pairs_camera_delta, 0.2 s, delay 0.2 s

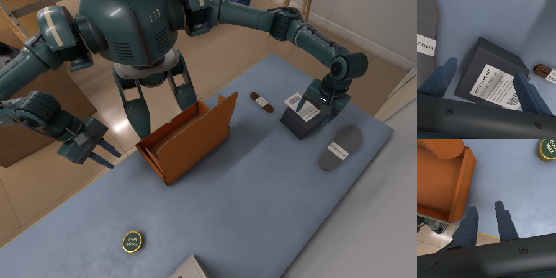R -271 58 584, 41 57 71, -36 82 -45, 26. L 345 -79 691, 1 47 88, -76 -57 31, 82. Base. Camera 1476, -1 -48 -88

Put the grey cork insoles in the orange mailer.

R: position x=-1 y=+0 z=+0 | L: position x=-1 y=+0 z=+0 rotation rx=-0.1 ry=+0.0 rz=+0.0 | base forward=+44 left=+41 turn_left=-5.3
